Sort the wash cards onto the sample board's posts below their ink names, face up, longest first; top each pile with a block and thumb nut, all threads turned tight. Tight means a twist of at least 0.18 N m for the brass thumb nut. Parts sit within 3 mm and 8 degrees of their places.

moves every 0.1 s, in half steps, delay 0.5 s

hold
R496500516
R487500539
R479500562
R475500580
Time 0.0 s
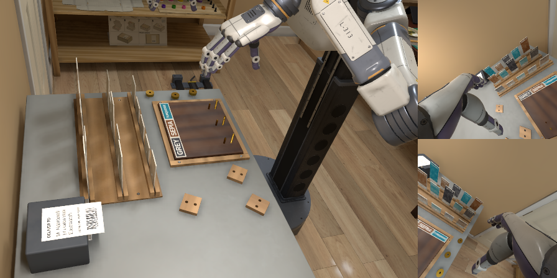C542 R496610501500600500405500470096t515488623i521606624m504606625r487607622l472604602e504575590 L531601421500600500595500530096t515512623i521394624m504394625r488393622l472396602e614596390

R477500574
R484500554
R491500529
hold
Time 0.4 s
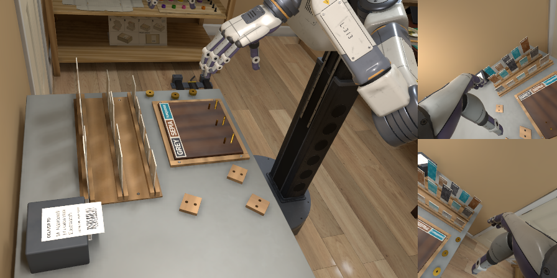C542 R493610508500600500405500470096t515488623i521606624m504606625r487607622l472604602e506575598 L531601421500600500595500530096t515512623i521394624m504394625r488393622l472396602e614596390

hold
hold
hold
R500504500 L500504500
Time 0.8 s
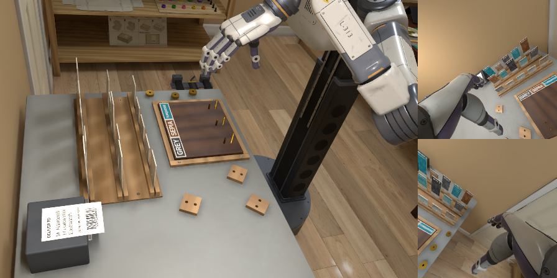C542 R490610520500600500405500470096t515488623i521606624m504606625r487607622l472604602e509576610 L531601421500600500595500530096t515512623i521394624m504394625r488393622l472396602e614596390

R500516500e500516500 L500516500e500516500
R500534500e500534500 L500534500e500534500
R500548500e500546500 L500548500e502544500
R498554500e500548502 L498554500e506544501
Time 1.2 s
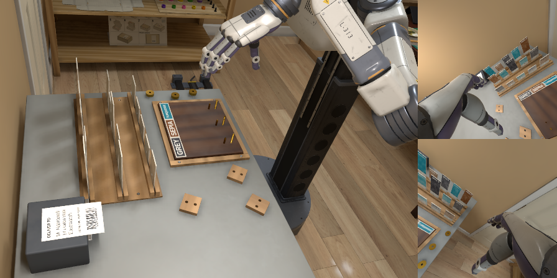C542 R490610520500600500405500470096t515488623i521606624m504606625r487607622l472604602e509576610 L531601421500600500595500530096t515512623i521394624m504394625r488393622l472396602e614596390

R500546500e500542500 L500546500e504538500
R500538500e500538500 L502538500e500536500
R500538500e500540500 L502538500e498542500
R500542500e500544500 L500542500e498544500
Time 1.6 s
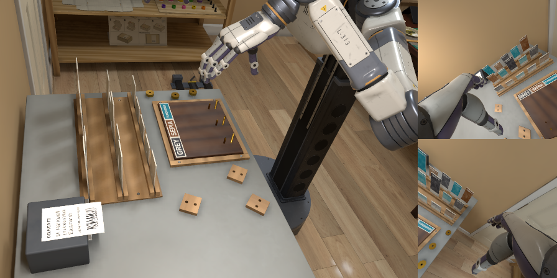C542 R490617520500600500405500470096t515488623i521606624m504606625r487607622l472604602e509582611 L531608421500600500595500530096t515512623i521394624m504394625r488393622l472396602e615602390

R500546500e500546500 L498544500e498546500
R500542500e500544500 L500542500e498544500
R500530500e500536498 L500530500e492542501
L500516500
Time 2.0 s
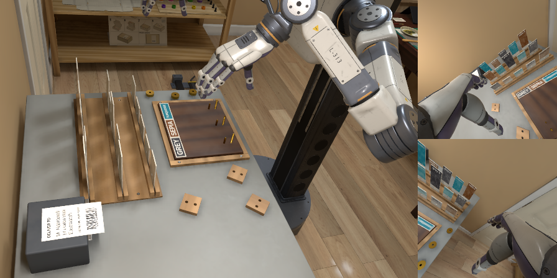C542 R490626520500600500405500470096t515488623i521606624m504606625r487607622l472604602e509591611 L531617421500600500595500530096t515512623i521394624m504394625r488393622l472396602e615610390

R500502500
hold
hold
hold
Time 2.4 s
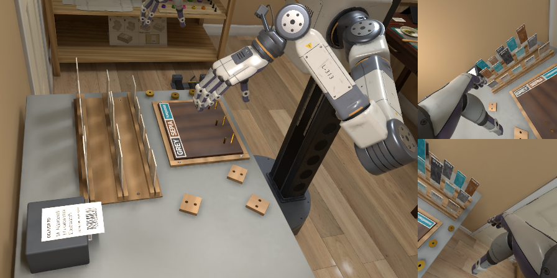C542 R490634520500600500405500470096t515488623i521606624m504606625r487607622l472604602e509598611 L531625421500600500595500530096t515512623i521394624m504394625r488393622l472396602e615617390

hold
Li499500500m500505500r500501500
Li497500500m500529496r500518501l500505503
Li496500500m501553477r500547490l503533506
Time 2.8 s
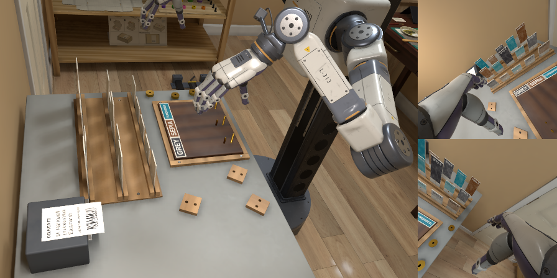C542 R490634520500600500405500470096t515488623i521606624m504606625r487607622l472604602e509600610 L531626421500600500595500530096t515512623i521394624m504394625r488393622l472396602e614621390

Li496500500m502551460r502561461l507560489
Li497500500m502529457r503542450l507555459
Lm501509473r502516460l502527455
Lm500501490r501502482l500503473
Lm500500497l501500493
Lt500496501i500505501r500500498l501500496
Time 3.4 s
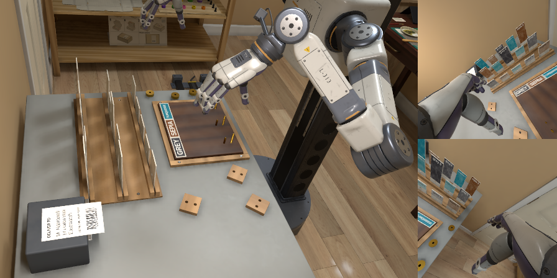C542 R490635520500600500405500470096t515488623i521606624m504606625r487607622l472604602e509601611 L531626421500600500595500530080t515512623i518395624m505439611r487431616l474420609e614621390

L485504506496508504500t500488501i500512501
L466508512489520507500t500486501i500512500l500499498
L447516520481534510500t500487500i500508499
L434522527474546513500t500497500i499500500
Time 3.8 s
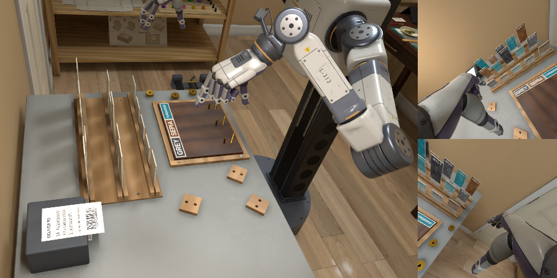C542 R490635520500600500405500470096t515488623i521606624m504606625r487607622l472604602e509601611 L531626421500600500595500530071t515512623i515396624m506456575r490460568l478461563e614621390

L430526528470552517500t500482500i500516500m500500498r500499498l500500498
L432526526468556518500t500493500i500507500m500500499r500500499l500500499
L435528525466558518500t501480498i502519498m500500498r500500498l500500498
L437528523468556518500t500506500i500494500m500500501r500500501l500500501
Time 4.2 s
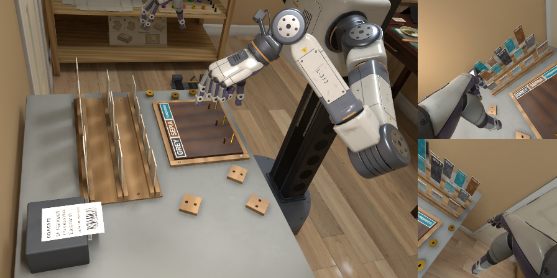C542 R490635520500600500405500470096t515488623i521606624m504606625r487607622l472604602e509601610 L526627422497600495598504521051t515499624i515410626m506456574r490460567l479461560e610623391

L441528523468556518500
L439528523468558518500
L439528521468558518500
L439530519470558519500
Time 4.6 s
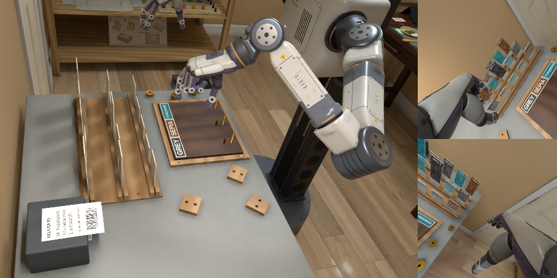C542 R490635521500600500405500470096t515488623i521606624m504606625r487607622l472604602e509601610 L511632427480595478597515481033t515486625i515420626m506456573r490460565l479461559e605628393

L438532517470556519500
L434532516470554519500
L436532515472550517500
L444530512476542513500
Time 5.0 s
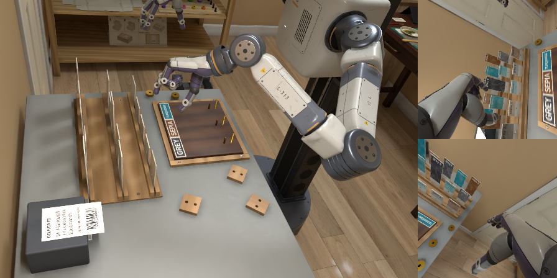C542 R490635520500600500405500470096t515488623i521606624m504606625r487607622l472604602e509601610 L499636431461587469582517445040t515491625i515415626m506456574r490460566l478461559e602631395

L457524507483530510500
L471518503489520507500
L486510500493510505500
hold
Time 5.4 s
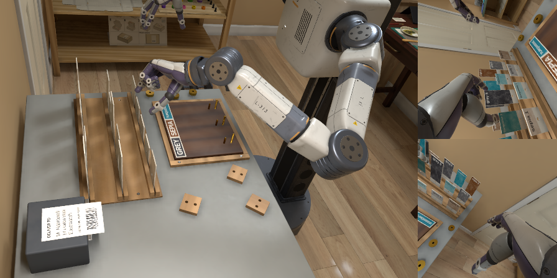C542 R490635520500600500405500470096t515488623i521606624m504606625r487607622l472604602e509601610 L484643436436572473547508412042t515492625i515414626m506456574r490460566l478461560e594635399

L500500500
hold
L498500500
L488508497
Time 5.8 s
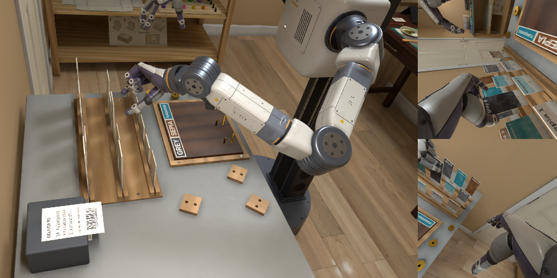C542 R490635520500600500405500470096t515488623i521606624m504606625r487607622l472604602e509601610 L475647438427565479528501404042t515492625i515414626m506456574r490460566l478461560e590636401

L477516493
L473518491
L475516493
L481514494
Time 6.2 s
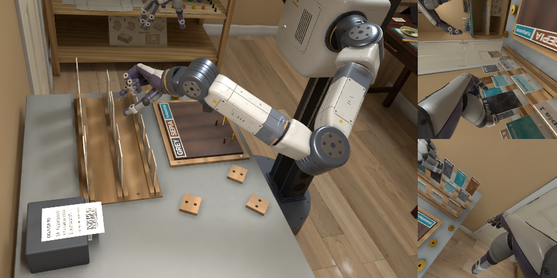C542 R490635520500600500405500470096t515488623i521606624m504606625r487607622l472604602e509601611 L475648438426564479528500404042t515492625i515414626m506456574r490460566l478461560e590636401

L488510497
L494506497
hold
hold
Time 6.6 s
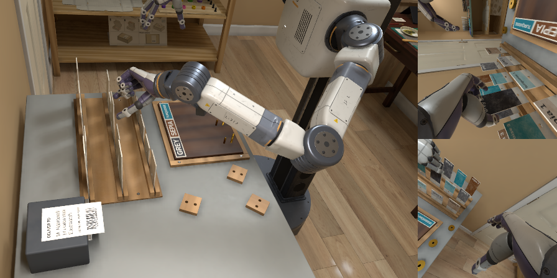C542 R490635521500600500405500470096t515488623i521606624m504606625r487607622l472604602e509601611 L470650436426564479528500404042t515492625i515414626m506456574r490460566l478461560e587637403

hold
Lt500496500i500503500
hold
Lt500496500i500503500
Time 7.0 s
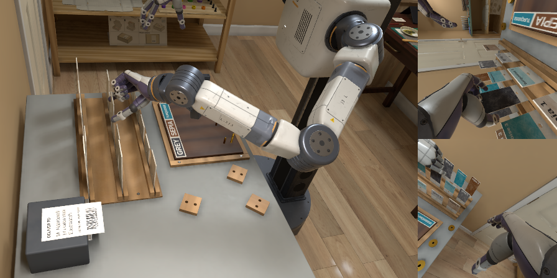C542 R490635520500600500405500470096t515488623i521606624m504606625r487607622l472604602e509601611 L468652436426564479528500404042t515492625i515415626m506456574r490460566l478461560e585638405

Lt500497500i500504500
Lt500497500i500504500
Lt500497500i500505500
Lt500501500i500501500
Lt500496499i500504499m500500499r500500499l501500499
L500496500t500494499i500505499m500500497r500500497l501500497
L500488500t500493499i500506499
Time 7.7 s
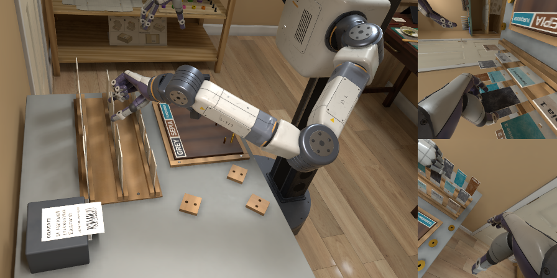C542 R490635520500600500405500470096t515488623i521606624m504606625r487607622l472604602e509601611 L468652436426564479528500404036t515488625i515418626m506456574r490460566l478461560e585638405

L500482500m500500497r500500497l500500497
L500484500t500494500i501506500m500500497r500500497
L500490500m500500497l500499498
Lm500500497r500499498
hold
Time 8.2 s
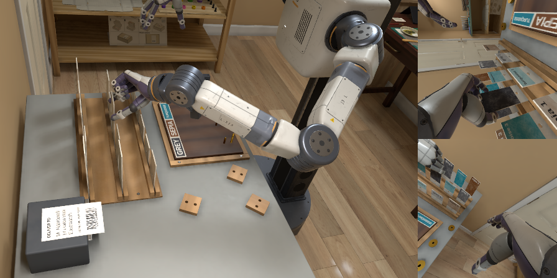C542 R490635520500600500405500470096t515488623i521606624m504606625r487607622l472604602e509601611 L468651436426564479528500404033t515486624i515421625m506456572r490460564l479461557e585638404

hold
L500480500500500496500m500500499r499499499l500500499
L500456500503500490500
L506430501507500477500
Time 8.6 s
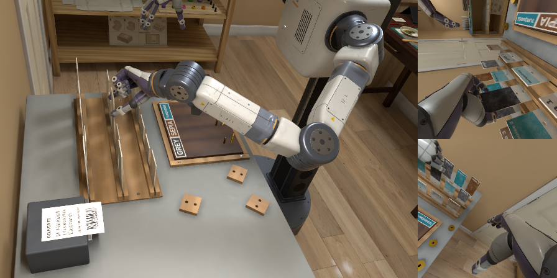C542 R490635520500600500405500470096t515488623i521606624m504606625r487607622l472604602e509601611 L468649436426564479528500404033t515486624i515421626m506456568r490460561l479460555e584637404

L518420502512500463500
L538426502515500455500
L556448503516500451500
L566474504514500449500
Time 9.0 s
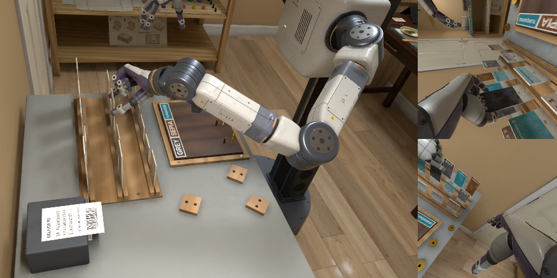C542 R490635520500600500405500470096t515488623i521606624m504606625r487607622l472604602e509601611 L468645435428566479528500404033t515486624i515421626m506456566r490459560l478460554e583634404

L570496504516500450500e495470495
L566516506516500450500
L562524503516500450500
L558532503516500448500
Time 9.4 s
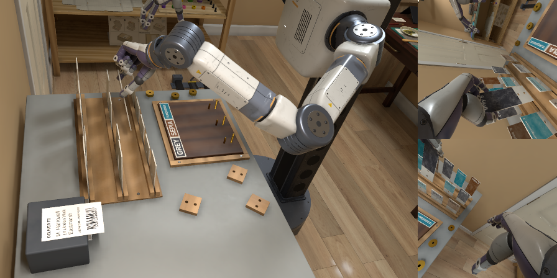C542 R490635521500600500405500470096t515488623i521606624m504606625r487607622l472604602e509601611 L476632436451586487528501404033t515486624i515421626m506456566r490458559l478460554e576623404

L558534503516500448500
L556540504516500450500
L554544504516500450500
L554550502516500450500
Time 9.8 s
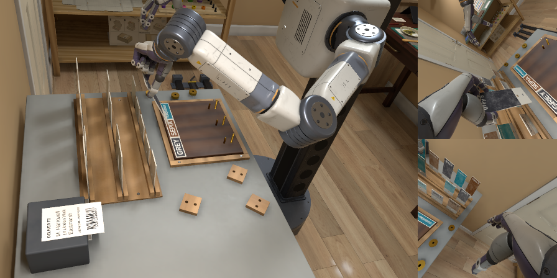C542 R490635520500600500405500470096t515488623i521606624m504606625r487607622l472604602e509601611 L491633437484599497528501404033t515486624i515421626m506456566r490458559l478460554e575619404

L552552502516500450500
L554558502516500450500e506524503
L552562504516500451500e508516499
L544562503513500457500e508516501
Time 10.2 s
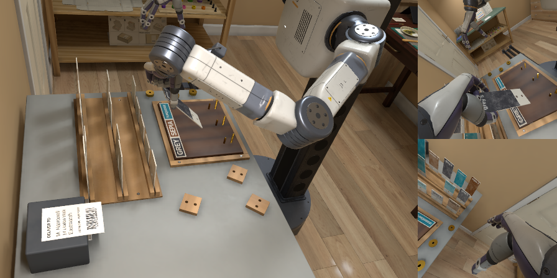C542 R490635521500600500405500470096t515488623i521606624m504606625r487607622l472604602e509601611 L505641438521597508529502404033t515486624i515421626m506456566r490458559l478460554e574622405

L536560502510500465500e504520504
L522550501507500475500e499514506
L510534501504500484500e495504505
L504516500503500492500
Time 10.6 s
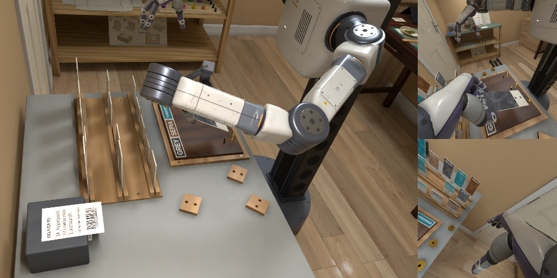C542 R490635521500600500405500470096t515488623i521606624m504606625r487607622l472604602e509601610 L517652439553583518530502404033t515486624i515421626m506456566r490458559l478460554e575627406

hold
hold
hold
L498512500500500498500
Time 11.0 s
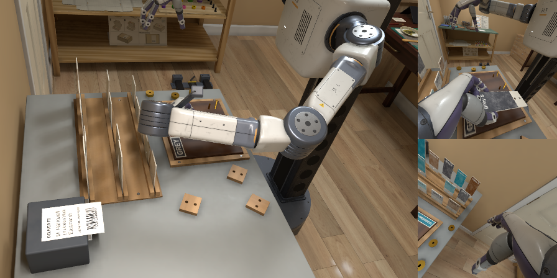C542 R490635520500600500405500470096t515488623i521606624m504606625r487607622l472604602e509601610 L523662440569569523530502405033t515486624i515421626m506456566r490458559l478460554e575629407

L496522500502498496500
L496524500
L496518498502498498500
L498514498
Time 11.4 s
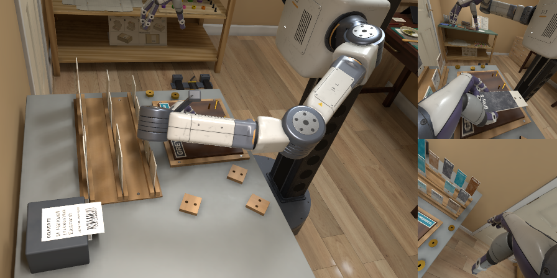C542 R490635520500600500405500470096t515488623i521606624m504606625r487607622l472604602e509601610 L523663440569568523530502405033t515486624i515421626m506456566r490458559l478460554e575630407

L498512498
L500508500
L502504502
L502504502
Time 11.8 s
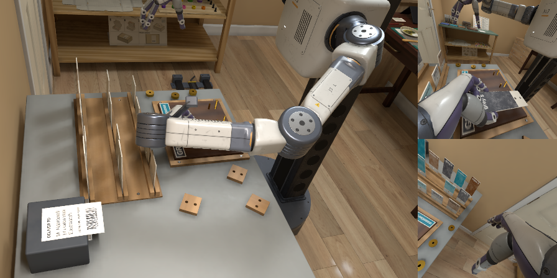C542 R490635520500600500405500470096t515488623i521606624m504606625r487607622l472604602e509601610 L523667440570566525531503405033t515486624i515421626m506456566r490458559l478460554e574631409

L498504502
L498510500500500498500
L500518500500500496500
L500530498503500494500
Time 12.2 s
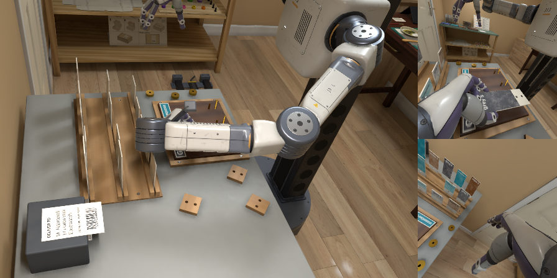C542 R490635520500600500405500470096t515488623i521606624m504606625r487607622l472604602e509601610 L522669440570566526532503405033t515486624i515421626m506456566r490458559l478460554e573632409

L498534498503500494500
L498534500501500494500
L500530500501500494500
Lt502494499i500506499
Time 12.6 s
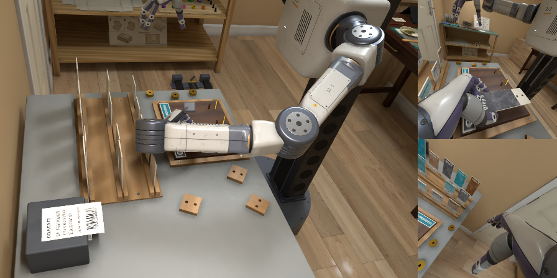C542 R490635521500600500405500470096t515488623i521606624m504606625r487607622l472604602e509601610 L522671440571565526532503405033t515486624i515421626m506456566r490458559l478460554e573633410

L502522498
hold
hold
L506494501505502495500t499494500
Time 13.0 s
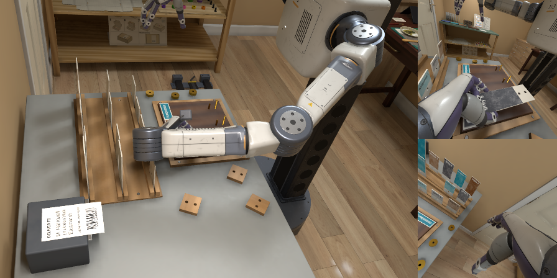C542 R490634521500600500405500470096t515488623i521606624m504606625r487607622l472604602e509601610 L522675440572564526532502405033t515486624i515421626m506456566r490458559l478460554e571635412

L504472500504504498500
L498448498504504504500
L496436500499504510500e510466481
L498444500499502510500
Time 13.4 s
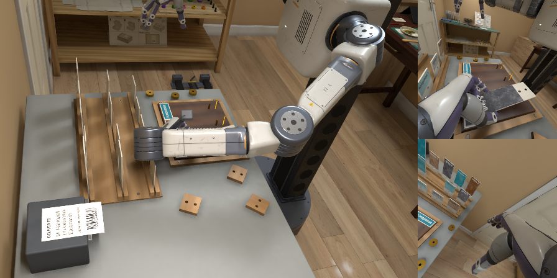C542 R490634521500600500405500470096t515488623i521606624m504606625r487607622l472604602e509601610 L522676440571566525532501405033t516486624i515421625m506456566r490458559l478460554e571635412

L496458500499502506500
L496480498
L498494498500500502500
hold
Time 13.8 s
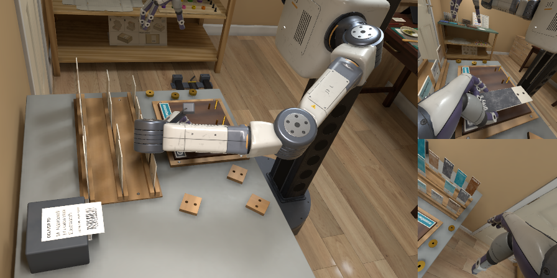C542 R489635520500600500405500470096t515488623i521606624m504606625r487607622l472604602e509601610 L522670439569568523530502405033t515487624i515422625m506456566r490458559l478460554e573633410

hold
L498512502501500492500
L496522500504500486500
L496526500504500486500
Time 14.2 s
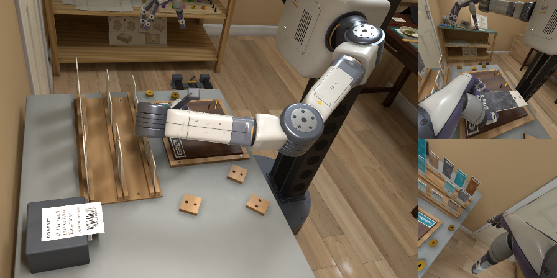C542 R490635520500600500405500470096t515488623i521606624m504606625r487607622l472604602e509601610 L521662439567571521529502404032t515486624i515422625m506456566r490458559l478460554e573629408

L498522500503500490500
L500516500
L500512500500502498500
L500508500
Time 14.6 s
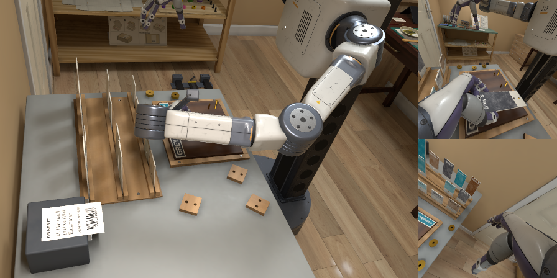C542 R490634521500600500405500470096t515488623i521606624m504606625r487607622l472604602e509601610 L521664439569569522529502404033t515487624i515422625m506456566r490458559l478460554e573629408

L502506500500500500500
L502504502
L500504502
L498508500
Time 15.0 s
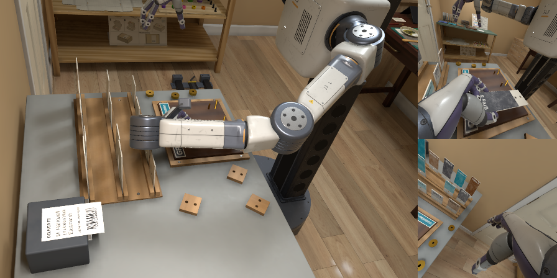C542 R490635520500600500405500470096t515488623i521606624m504606625r487607622l472604602e509601610 L521668439572565523529502404033t515487624i515422625m506456566r490458559l478460554e570631411

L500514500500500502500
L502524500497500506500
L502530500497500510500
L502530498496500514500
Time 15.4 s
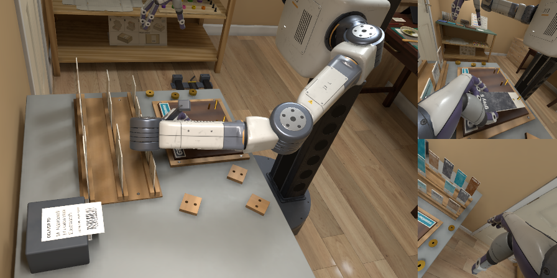C542 R490635520500600500405500470096t515488623i521606624m504606625r487607622l472604602e509601610 L521669439573565523529502404033t515487624i515422625m506456566r490458559l478460554e570632412

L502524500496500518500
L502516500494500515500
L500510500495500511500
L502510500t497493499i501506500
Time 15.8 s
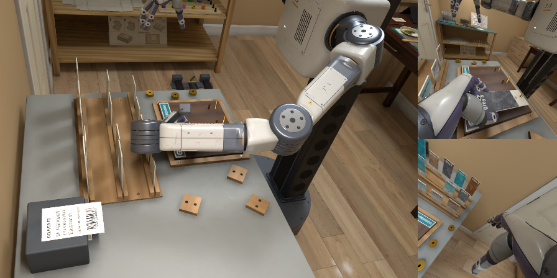C542 R490635520500600500405500470096t515488623i521606624m504606625r487607622l472604602e509601610 L521674439570568522528502404033t515486624i515422625m506456566r490458559l478460554e571633412

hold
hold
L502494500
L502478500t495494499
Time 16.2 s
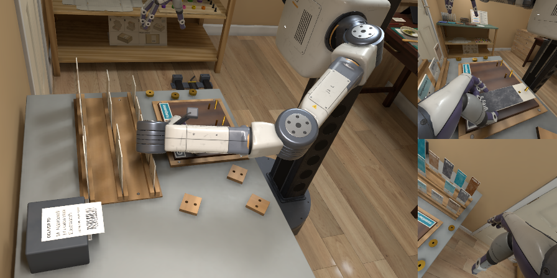C542 R490634521500600500405500470096t515488623i521606624m504606625r487607622l472604602e509601610 L521677439563575519528501404033t517487624i515422625m506456566r490458559l478460554e574634410

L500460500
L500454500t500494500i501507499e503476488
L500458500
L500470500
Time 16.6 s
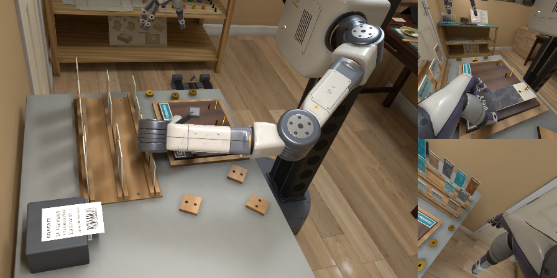C542 R490635521500600500405500470096t515488623i521606624m504606625r487607622l472604602e509601611 L521677439562576519528501404033t516486624i515421625m506456566r490458559l478460554e575634409

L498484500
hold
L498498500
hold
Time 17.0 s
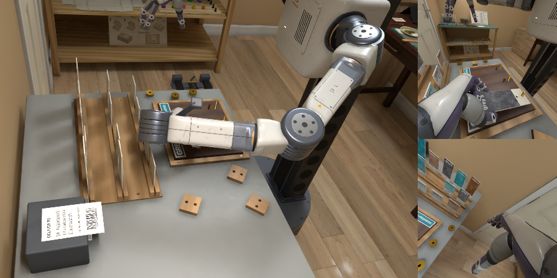C542 R490635521500600500405500470096t515488623i521606624m504606625r487607622l472604602e509601610 L521668439562576519528501404033t514487624i516422625m506456566r490458559l478460554e575630407

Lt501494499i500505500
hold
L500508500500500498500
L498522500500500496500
